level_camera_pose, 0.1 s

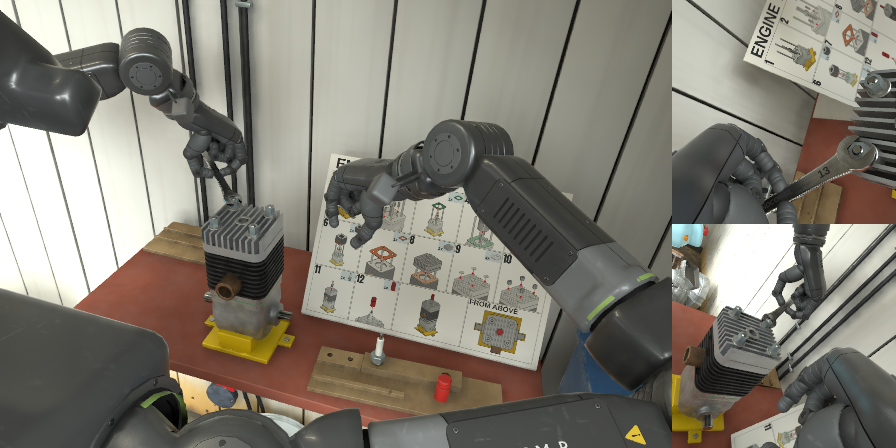R 32 361 579, -18 96 19, -66 -26 70, 16, tips 15 25 124, 15 69 125, 7 43 74, -10 41 66, -21 40 59. L -183 382 762, -14 99 8, -84 -8 -53, 2, tips 18 -34 106, 19 -57 107, 7 -45 62, -10 -42 56, -22 -41 51. Base. Camera 633, 3 52 85, 100 -5 0
R508590395482596519434474570016t500500500i500500500m500500500r500500500l500500500 L454596440486599508416492447002t500500500i500500500m500500500r500500500l500500500 B500500500

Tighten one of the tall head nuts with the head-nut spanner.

R508590395482596519434474571016r500500499 L456596441487599509410492457000t502489495i502511493
